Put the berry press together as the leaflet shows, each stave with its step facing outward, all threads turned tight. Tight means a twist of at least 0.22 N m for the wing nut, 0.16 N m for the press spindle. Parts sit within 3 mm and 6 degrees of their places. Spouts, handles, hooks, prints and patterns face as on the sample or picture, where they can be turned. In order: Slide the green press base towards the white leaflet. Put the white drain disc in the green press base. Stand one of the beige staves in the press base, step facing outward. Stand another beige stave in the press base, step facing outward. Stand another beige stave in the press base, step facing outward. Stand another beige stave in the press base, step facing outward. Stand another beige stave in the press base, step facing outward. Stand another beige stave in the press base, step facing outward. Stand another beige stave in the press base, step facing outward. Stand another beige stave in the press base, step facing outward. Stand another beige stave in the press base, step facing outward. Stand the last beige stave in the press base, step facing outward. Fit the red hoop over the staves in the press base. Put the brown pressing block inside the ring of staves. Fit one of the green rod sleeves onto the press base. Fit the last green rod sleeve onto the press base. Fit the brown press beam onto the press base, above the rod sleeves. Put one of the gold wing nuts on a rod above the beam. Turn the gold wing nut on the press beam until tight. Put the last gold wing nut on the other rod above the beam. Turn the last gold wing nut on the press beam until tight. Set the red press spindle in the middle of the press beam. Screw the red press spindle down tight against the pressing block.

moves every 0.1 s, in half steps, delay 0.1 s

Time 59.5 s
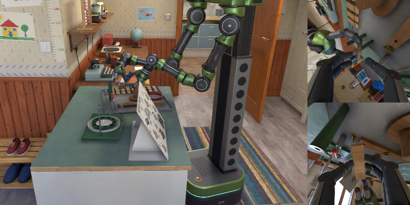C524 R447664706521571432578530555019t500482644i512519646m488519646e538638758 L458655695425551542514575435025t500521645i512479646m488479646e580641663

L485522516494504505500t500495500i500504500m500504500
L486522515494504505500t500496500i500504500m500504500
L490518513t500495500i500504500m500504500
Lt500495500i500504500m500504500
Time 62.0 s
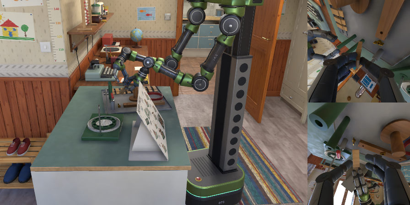C524 R443657716515578440582524552030t500476645i512524647m488523647e536637760 L455660682438566542505557418002t500509644i512489646m488489646e574639660

R459502588541524502500 L462490373447548470500
R456520588541524502500 L457486372444548469500
R455538584541524502500 L454486375444548469500
R454548579541526502500 L452484376444548469500
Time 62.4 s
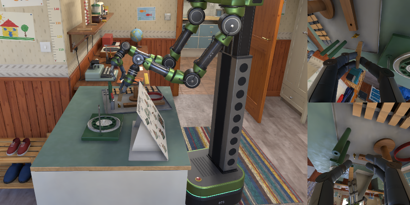C524 R436659729509589455588515546031t500475646i512524647m488524647e534635761 L450659664459584535491534407002t500509644i512489646m488489646e562633658

R458558574542526503500 L450486377450542473500
R459564568542526503500 L450486377458536477500
R460570563542524503500 L452492379471524484500
R462574559542524503500 L454498385483514490500
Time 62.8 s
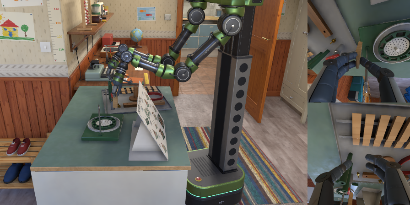C524 R427670743502598478594505534032t500475646i512524647m488524647e531634761 L440657641481597517470510405002t500508644i512489646m488489646e545619652

R467576550540522503500 L462512403
R476574538534518502500 L474526429
R485562524524512502500 L488534457498500501500
R494542512 L497530480
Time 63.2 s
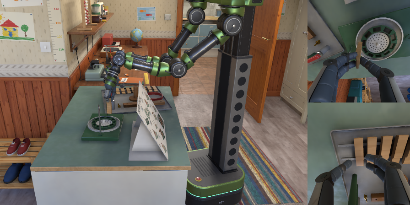C524 R422681751501600496597500525032t500475646i512524647m488524647e529633759 L434660628483598514468508406002t500508644i512489646m488489646e539613647

R499524506506504501500 L503520490
R502512503 L506510498
L507506500t500477487
hold
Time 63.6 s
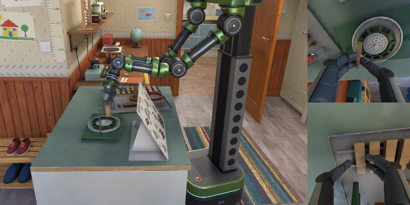C524 R421685752500600500597500522032t500475646i512524647m488524647e529632759 L434663626483598514468508406002t500508644i512489646m488489646e539613646

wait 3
R504500499
R504502499 L504500499
R506506498 L503500498503502500500
R508510497 L505502496
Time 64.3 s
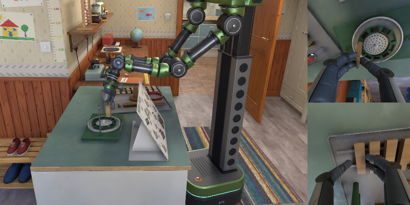C524 R421686752500600500597500522032t500475646i512524647m488524647e529632759 L434663626483598514468507406002t500509644i512489646m488489646e539613646

R508512497 L505502496503502500500
R508514497 L505506496
R506514498 L505508496503500500500
R504514499 L506508498
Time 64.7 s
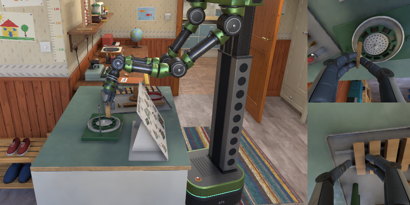C524 R422688751500600500597500522032t500475646i512524647m488524647e529633759 L433664626483597515467509406002t500509644i512489646m488489646e539612645

R502512499 L507510500
R499510498 L506510501
R496506498 L506510501
R496506498 L504508499
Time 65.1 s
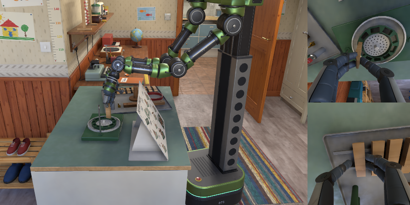C524 R421690751500600500597500522031t500475646i512524647m488524646e529632758 L434667626483597516467510406002t500509644i512489646m488489646e539612645

R497508500 L504506499
R500508500
R502506499 L504498499t500478488i500521489m500521489
hold
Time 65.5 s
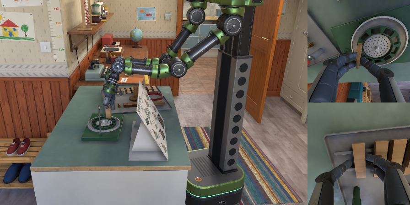C524 R421691751500600500597500522031t500475646i512524647m488524646e528632758 L434668626484597516467510406002t500508644i512489646m488489646e539612645

R504496499 L506498501
L504496499
hold
hold
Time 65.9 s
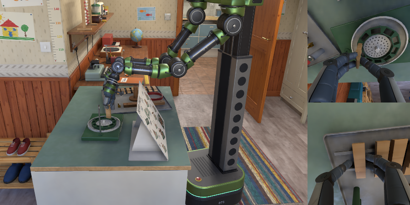C524 R421691751500600500597500522031t500475646i512524647m488524646e528632758 L434668626483597516467510406002t500509644i512489646m488489646e539612645

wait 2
R503500500
R502502499498498501500 L503496500
hold
R502504499
hold
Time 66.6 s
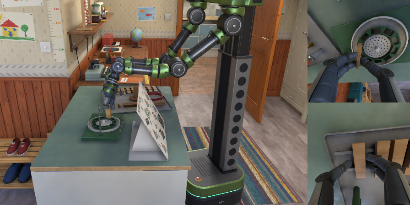C524 R421691751500600499597500523031t500475646i512524647m488524646e528632759 L434668626484597516467510406002t500509644i512489646m488489646e539612645

hold
hold
L507496500
hold
hold
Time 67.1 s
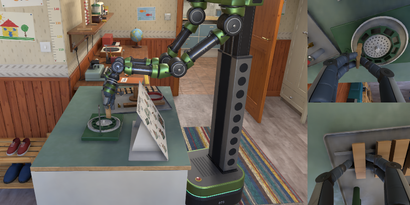C524 R420691751500600499597500523031t500475646i512524647m488524646e528632759 L434668626483597516467510406002t500509644i512489646m488489646e539612645

L504498499
hold
L507498500
hold
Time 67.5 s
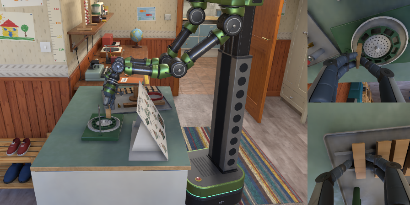C524 R420691751500600499597500523031t500475646i512524647m488524646e528632759 L434668626483597516467510406002t500509644i512489646m488489646e539612645

hold
hold
R503500500t500502500i500498500m500499500 Lt500480490i500519491m500519491
Rt500505500i500495500m500495500 Lt500491496i500509496m500509496
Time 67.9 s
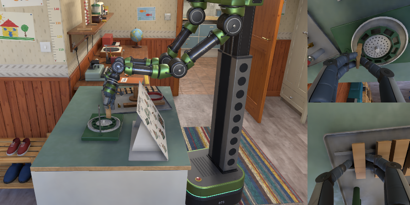C524 R420691751500600499597500523031t500475646i512524647m488523646e528632759 L434668626483597516467510406002t500509644i512489646m488489646e539613645

Rt500505500i500495500 Lt500501500i500499500m500499500
R503498500t500505500i500495500m500495500 L504496499t500502500i500498500m500498500
R503492500t500501500i500495500m500495500 L503492500t500502500i500497500m500497500
R506482498498500501500t500506498i500495499m500496499 L500480500t500503500i500497500m500497500
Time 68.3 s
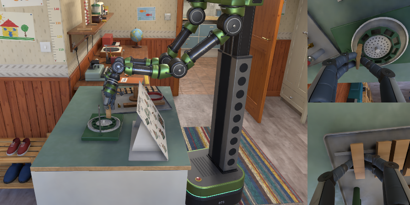C524 R420691751500600499597500523023t500479646i512519647m488519647e528632759 L434668626483597516467510406008t500512645i512487646m488486646e539613645

R514462499494498502500t500517492i500488495m500488495 L503462500t500511500i500491500m500491500
R530444500484496502500t500527487i500481492m500481492 L505444504t500511501
R550426497472494503500t500528486i500479490m500479491 L511426512
R572420489460492503500t500526487i500478490 L518418524t500504501i500497501m500497501
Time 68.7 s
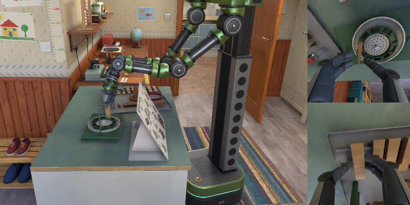C524 R424683751499600492597503525020t500482644i512519647m488519646e532634760 L434661626483597516467510406026t500522645i512479646m488479646e539613646

R585420474451490504500t500525488m500478491 L531418542502498503500t500502500
R592426456445488504500 L543424558505496504500
R592434439444486505500 L553434570513490508500
R589442426441486504500 L559444578522484513500
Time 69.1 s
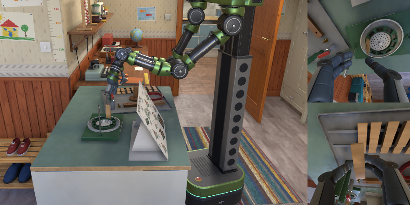C524 R435672746497595468595512527019t500482644i512519646m488519646e540638762 L438650633481597517468511406029t500524645i512477647m488477647e541615648

R584450412441486504500 L564458585530478517500
R580458403441488504500 L566466588534474519500
R572466396442488503500 L568476591536472521500
R567474390442488503500 L568484594536472521500
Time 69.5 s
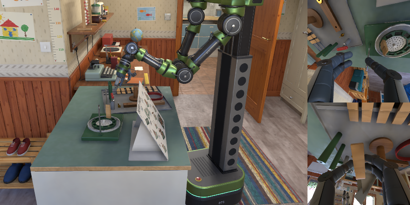C524 R450663728499577436593525528019t500482644i512519646m488519646e555643762 L449641649466589531480525405029t500524645i512477647m488477647e552626653

R556480385445488504500 L568494594536472521500
R550488380448490504500 L566506595536472521500
R535496376460492503500 L560524590536472521500
R521506374471494502500 L551542582536474521500
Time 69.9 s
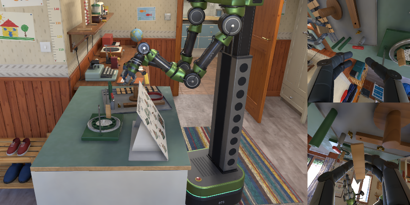C524 R458660709502556417590535525019t500482644i512519646m488519646e562645760 L459641665450577540491542409029t500524645i512477647m488477647e566635656

R498516381 L535556566530478517500
R480526393 L518560551524482515500
R471528422 L505548534
R472524449498500501500 L500532520
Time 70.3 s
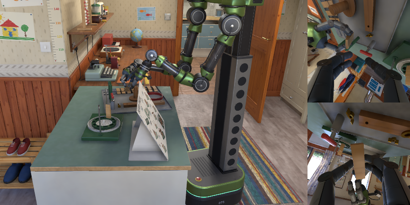C524 R457662692503550414590537525019t500482644i512519646m488519646e561645758 L462649674440566544497553415029t500524645i512477647m488477647e576640658

R481514474 L497516510
R490506490 L501510504
R498502497
hold
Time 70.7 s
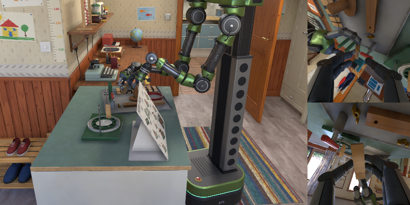C524 R453665687503550413590537524019t500482644i512519646m488519646e556644756 L462652676438565544497554416029t500524645i512477647m488477647e579641658

hold
hold
L500504503t500495500i500506500m500506500
L498510507501500502500
L495518516i500506500m500506500
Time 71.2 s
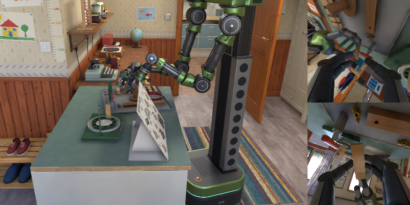C524 R453665687503550413590537524019t500482644i512519646m488519646e556644756 L461652676438565545497554416022t500520645i512481647m488481647e579641658

L491526522500502503500t500495500i500506500m500506500
L491526522i500506500m500506500
L493520518t500495500i500506499m500506499
L497512510t500495500i500506499m500506499
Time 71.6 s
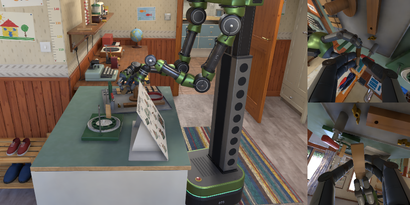C524 R453665687503550413590537524019t500482644i512519646m488519646e556644756 L460656680438564545496554416011t500516645i512487647m488487647e579641659

Rt500524489m500477490 L501506504t500495500i500506500m500506500
Lt500495500m500499500
Lt500495498i500504498m500504498
Lt500485492i500511494m500512494
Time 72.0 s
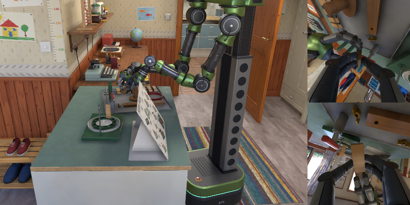C524 R453665687503550413590537524019t500482644i512518646m488519646e556644756 L459657680438564545495554416006t500512646i512490648m488489647e579641659

Lt500477486i500519489m500520490
Lt500476485i500521488m500522489
Li500522489
Lt500477487
Li500521489
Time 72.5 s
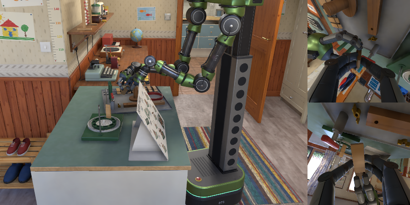C524 R453665687503550413590537524019t500482644i512518646m488519646e556644756 L459657680438564545495554416002t500510644i512491646m488490646e578641659

Rt500513496i500488496m500488496
R503498500t500501500i500499500m500499500
Rt500499500i500501500m500501500
Rt500498500i500503500m500503500 L503498500
R502498503t500497499i500503499 L504500495
